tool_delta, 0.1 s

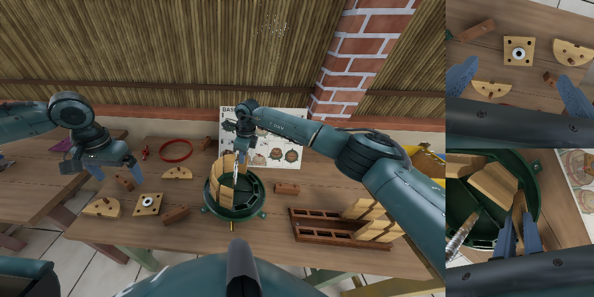R 79 415 429, 1 100 0, 40 0 92, 11. L -297 339 274, 0 100 0, -100 0 9, 110. Base. Camera 575, 0 64 77, 100 0 0

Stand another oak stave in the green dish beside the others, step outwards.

R500500500500500500511
